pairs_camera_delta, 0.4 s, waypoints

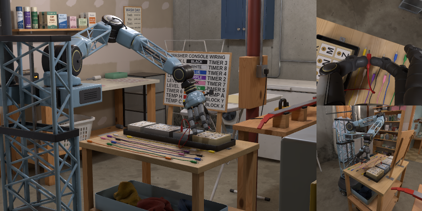R 234 96 2282, 41 91 -8, -43 11 -90, 3, tips 0 -15 159, 30 94 177, 0 12 162, -30 95 176. Base. Camera 607, -1 -99 -16

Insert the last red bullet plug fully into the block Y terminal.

position x=+6 y=-21 z=+28 rotation rx=+10.0 ry=+1.2 rz=+14.7 grip=-3 thumb thumb_x=+0 thumb_y=+23 thumb_z=-17 index index_x=+0 index_y=+0 index_z=+0 middle middle_x=+0 middle_y=-36 middle_z=-30 ring ring_x=+0 ring_y=+0 ring_z=+0 | base forward=+0 left=+0 turn_left=+0.1
